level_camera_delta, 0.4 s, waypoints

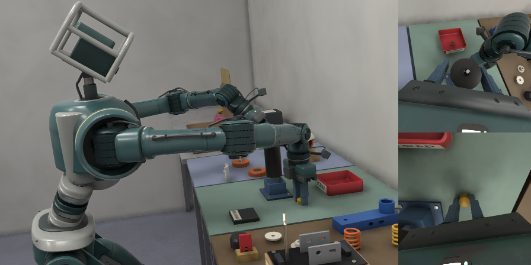R 256 525 1292, 0 100 1, 35 1 -93, 24. L 206 353 1390, 66 71 -25, -35 0 -94, 70. Base. Camera 539, -2 21 98, 99 11 0

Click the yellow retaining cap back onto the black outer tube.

R499376499500498501476 L416434566500500500500
